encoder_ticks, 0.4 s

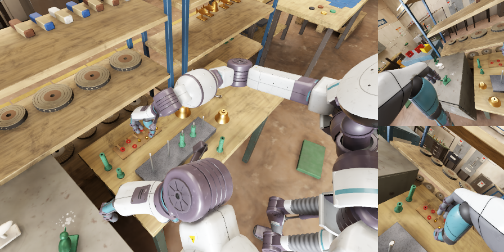R joints 103 25 -72 96 -138 93 -108, 823 8 185, 1 0 -100, 99 -16 1, 40, tips 21 28 153, 34 88 155, 9 88 154. L joints 107 75 -44 123 75 -102 54, 593 398 437, 0 -1 -100, -97 -24 0, 119, tips 21 14 152, 30 -130 154, 6 -130 154. Torso joints 436. Base. Camera 445 544 992, 20 -61 -77, -94 -34 3
3220,2329,1226,3143,472,3103,823,40,21,28,153,34,88,155,9,88,154,3271,2899,1549,3448,2904,885,2659,119,21,14,152,30,-130,154,6,-130,154,436,0,0,2048

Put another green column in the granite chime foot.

3237,2209,1209,2954,449,3057,814,40,21,27,153,34,88,155,9,88,154,3270,2900,1549,3448,2904,886,2659,119,21,14,152,30,-130,154,6,-130,154,436,0,0,2048
